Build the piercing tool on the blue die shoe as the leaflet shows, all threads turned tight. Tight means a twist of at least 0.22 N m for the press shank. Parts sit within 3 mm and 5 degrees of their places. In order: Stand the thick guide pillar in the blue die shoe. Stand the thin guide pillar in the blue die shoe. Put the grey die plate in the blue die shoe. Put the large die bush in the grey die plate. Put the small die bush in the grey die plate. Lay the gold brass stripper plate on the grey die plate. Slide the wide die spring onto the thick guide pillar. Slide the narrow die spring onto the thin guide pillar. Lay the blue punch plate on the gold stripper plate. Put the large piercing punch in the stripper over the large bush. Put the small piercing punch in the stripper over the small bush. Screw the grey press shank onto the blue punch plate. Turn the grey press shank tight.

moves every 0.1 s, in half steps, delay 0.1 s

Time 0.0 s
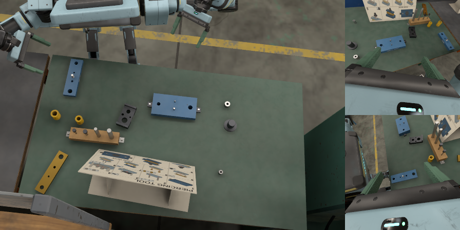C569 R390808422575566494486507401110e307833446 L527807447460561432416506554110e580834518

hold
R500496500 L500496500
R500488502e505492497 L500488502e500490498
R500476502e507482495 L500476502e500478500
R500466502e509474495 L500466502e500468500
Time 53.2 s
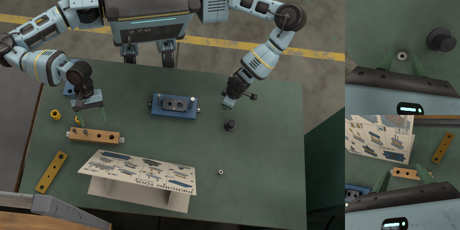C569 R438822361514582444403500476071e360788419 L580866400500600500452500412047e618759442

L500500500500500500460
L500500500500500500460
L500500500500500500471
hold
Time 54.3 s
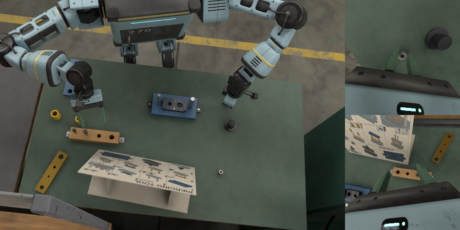C569 R438822361514582444403500476071e360788419 L580860401500600500452500412024e619755446

L500428500e507476534
L500446500
L500472500
L500492500
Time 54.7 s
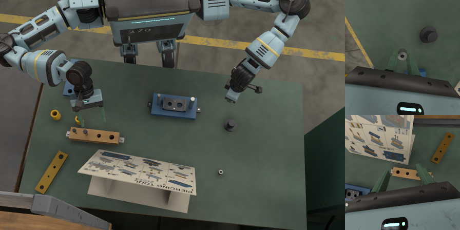C569 R438822361514582444403500476071e360788419 L580847401500600500452500412024e620751452

hold
hold
hold
L504498501500498500500
L510494502500496500500
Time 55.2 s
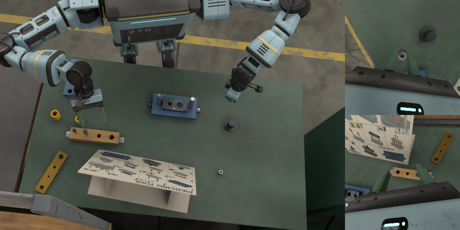C569 R438822361514582444403500476071e360788419 L580846401500600500453500412024e620750452

L518492501500494500500
L526490504500494500500
L532486505500492500500
L535484508500488500500
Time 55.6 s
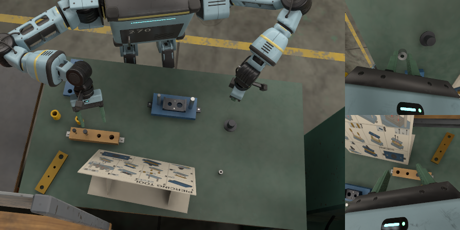C569 R438822361514582444403500476071e360788419 L586844401500600500457500410024e623751457

L539484510500486500500e513498534
L543482511500486500500e512498538
L546480514500484500500e513502543
L547482520502484498500e515504545
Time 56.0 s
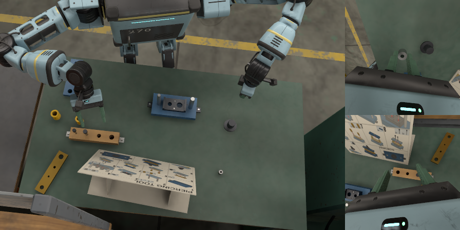C569 R438822361514582444403500476071e360788419 L594840404499600500466500406024e625750464

L549480520500482498500e515508547
L549484522500480500500e514510549
L544488526500480500500
L540488527500480500500
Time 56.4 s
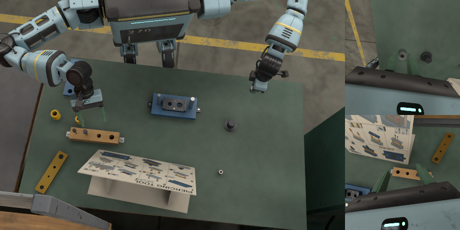C569 R438822361514582444403500476071e360788419 L604837408499600500480499402024e628753474

L538494531502480498500
L534496530502480498500
L527502531500480500500e513538545
L519508530500482500500e517558545
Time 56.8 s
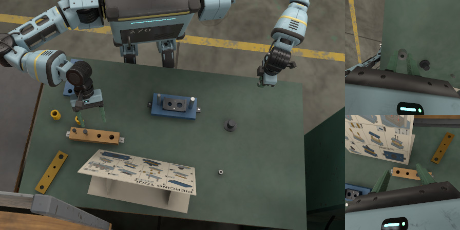C569 R438822361514582444403500476071e360788419 L612835415500600500495500400024e631757485

L510512524500486500500e517576533
L502512514500490498500e515590519
L495512507500492498500e511592510
L493510503e506578503
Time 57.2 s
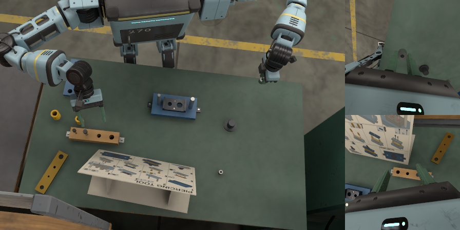C569 R438822361514582444403500476071e360788419 L613838419500600500506500400024e635779493

L494508501500498500500e502552498
L490508500e498532498
Re502502498 L484508497e499524492
L481508495e499526484
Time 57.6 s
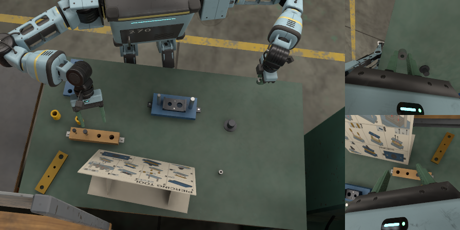C569 R438822361514582444403500476071e360788419 L611840419500600500507500400024e636787492

Re500492500 L475508490e497530479
L470512487502502500500e499534471
L468506483500504500500e499528471
L464504482500506502500e496528465
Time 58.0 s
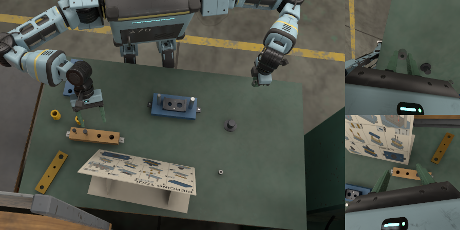C569 R438822361514582444403500476071e360787419 L606842417500600500506500400024e636792489

L463500480500508500500e496524463
L463498478500510500500e495520459
L461494475500512500500e495516457
L461492475500512500500e493514456
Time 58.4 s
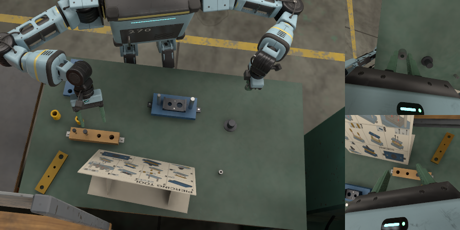C569 R438822361514582444403500476071e360787419 L597841411500600500498500400024e634799478

L463490476500512502500e493508458
L465488478500512502500e492504460
L467486480500512500500e492502460
L469482479500510500500e492496460
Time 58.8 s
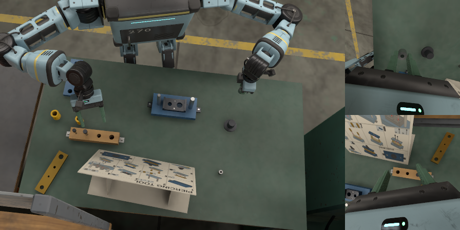C569 R438822361514582444403500476071e360787419 L590839407500600500489500401024e633800471

L473484481500510500500e492494464
L476486484500510500500e493492470
L478486486500508500500e494490475
L482486487500508500500e494492477
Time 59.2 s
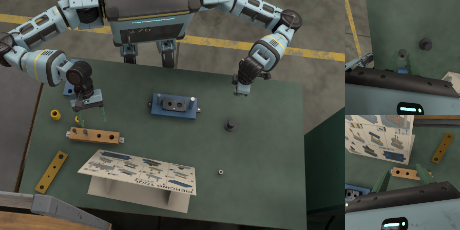C569 R438822361514582444403500476071e359787419 L583835403500600500481500402024e631798461

L486486490500506500500e495494481
L487490492500504500500e496494485
L491494494500504500500e498496489
L494494497e499496494
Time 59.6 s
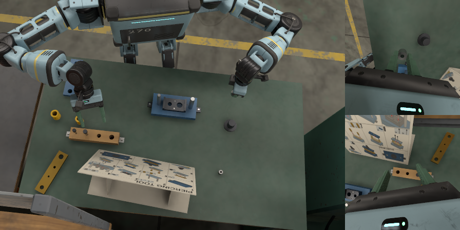C569 R438822361514582444403500476071e360787419 L581833401500600500477500403024e630797458

hold
hold
hold
L482486499
L458472497e487488466
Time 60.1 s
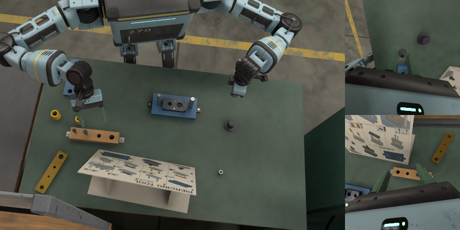C569 R438822361514582444403500476071e359787419 L580833401500600500477500403024e629797456

L428472494e480472446
L406482495e469468430
L393492495e460470422
L391498494e450480421
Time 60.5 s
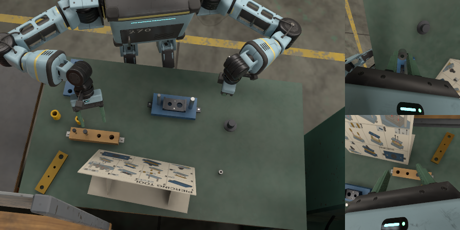C569 R438822361514582444403500476071e360787419 L563828400500600500477500403024e622790442

L391506494
L391516494
L395532495
L405546497
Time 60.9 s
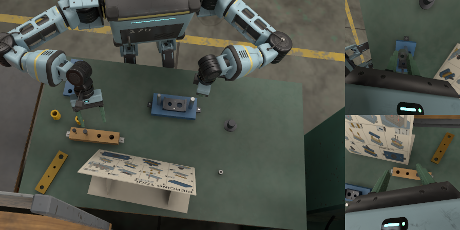C569 R438822361514582444403500476071e360787419 L542829399500600500477501403024e612791428

L430566497498502502500
L458580497
L482574501
L496556501
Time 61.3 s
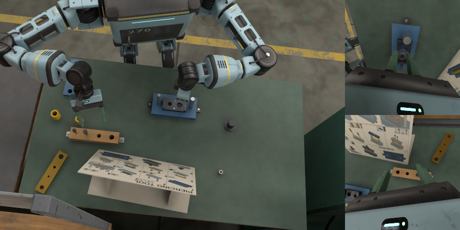C569 R438822361514582444403500476071e360787419 L526845398500600500476500403024e599801420

L502536500500500500500
L502522498e502504502
L500512500
hold
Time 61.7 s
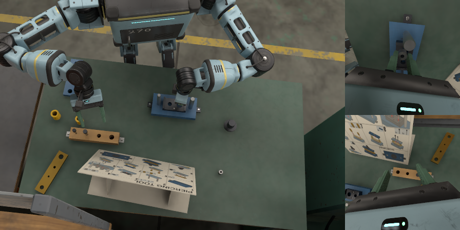C569 R438822361514582444403500476071e359787419 L526853398500600500476500403024e600803421

hold
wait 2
L497506495
L493510491
L493512493
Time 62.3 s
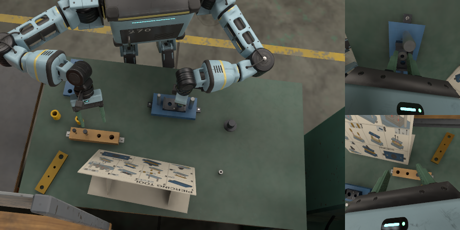C569 R438822361514582444403500476071e359787419 L525853398500600500476500403024e599803420

L497510495
L498510498
L500508500
L500510500
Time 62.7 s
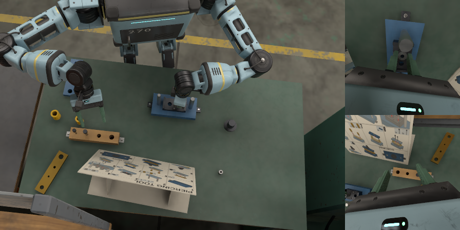C569 R438822361514582444403500476071e359787419 L524856397500600500476500403024e598805420

L500510500
hold
hold
hold
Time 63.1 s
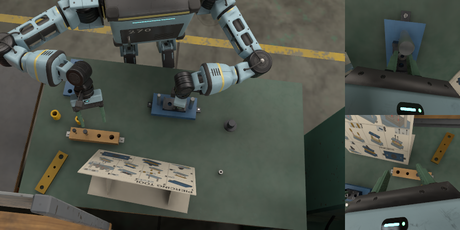C569 R438822361514582444403500476071e359787419 L524857397500600500476500403024e598806420

L500506500
L500512500
L500514500
L500510500
hold
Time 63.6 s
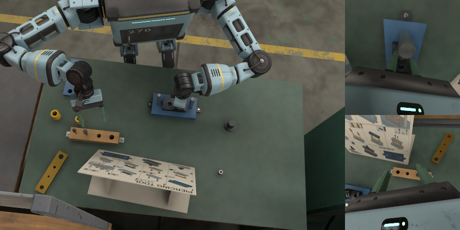C569 R438822361514582444403500476071e359787419 L524860397500600500476500403024e598807421

hold
L500500500
hold
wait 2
L500500500500500500516
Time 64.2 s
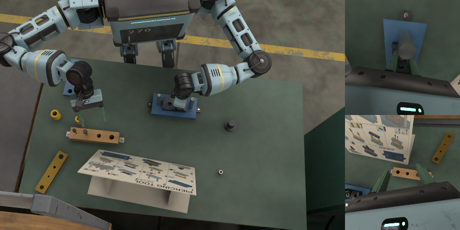C569 R438822361514582444403500476071e359787419 L524860397500600500476500403024e598807421

hold
hold
hold
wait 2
L500478498500502498500
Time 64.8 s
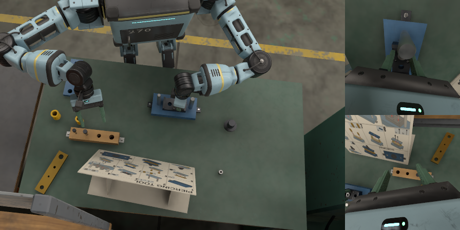C569 R438822361514582444403500476071e359787419 L524860397500600500476500403040e598807421

L500456490498506498500
L497442457497516493500
L499442423498528489500
L503452397496534489500
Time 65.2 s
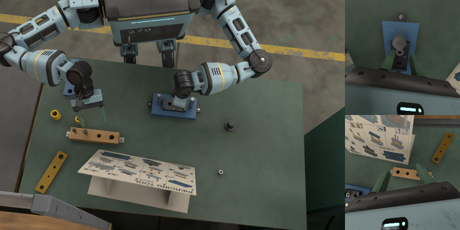C569 R438821361514582444403500476071e360787419 L524850390504600498468499405040e594799416

L509466386496536489500
L517474383494536489500
L527480383492534489500
L541488385489534490500
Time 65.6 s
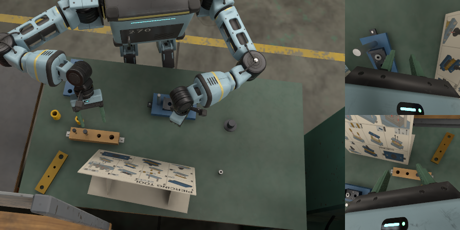C569 R438822361514582444403500476071e360787419 L527842366511599493444500417040e585792411

L555494389489536490500
L570500396489536490500
L580502406487536490500
L593510418487536492500
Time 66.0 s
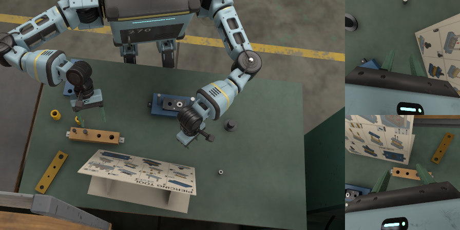C569 R438822361514582444403500476071e360787419 L539841342515598483424500435040e583789409

L599518427487536494500
L601528438487534494500
L598536447487532494500
L575542462489528494500
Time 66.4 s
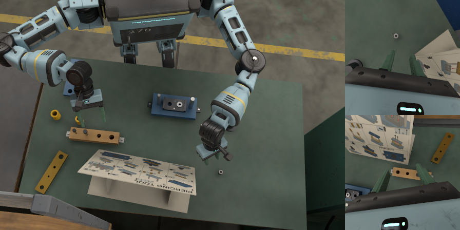C569 R438822361514582444403500476071e359787419 L557844329514595473411500455040e587791411

L551540476490522496500
L526534488494514499500
L511526496496508499500
L502516500
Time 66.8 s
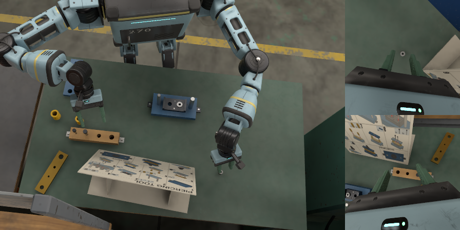C569 R438822361514582444403500476071e359787419 L569853322511593465404500471040e592796414

hold
hold
hold
hold
L496516497
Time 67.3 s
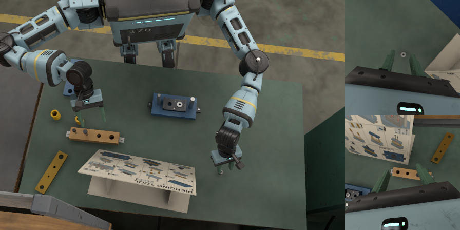C569 R438822361514582444403500476071e359787419 L569854323511593464404500472040e592796414

L493534495
L491542494
L495540495
L498532498
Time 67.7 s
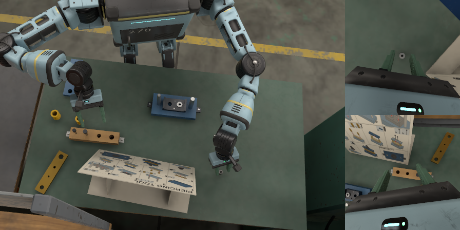C569 R438822361514582444403500476071e359787419 L568861322511593464404500472040e589799413

L498526502
L500512500
hold
hold
